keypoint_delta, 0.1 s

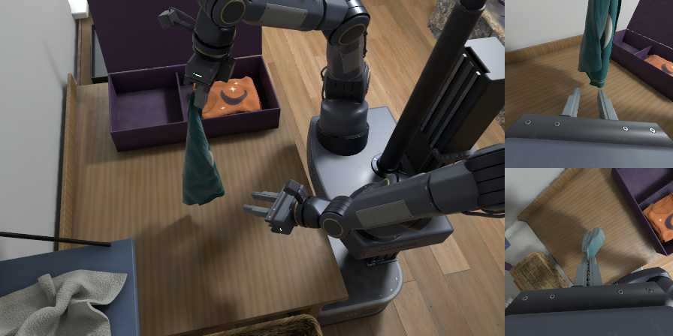R -82 593 577, -20 98 -4, 30 10 95, 2. L 29 844 490, -78 47 41, 47 0 88, 30. Base. Camera 1040, 3 82 57, 100 -3 0

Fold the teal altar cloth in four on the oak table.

R500500500501500504499499496 L500500500
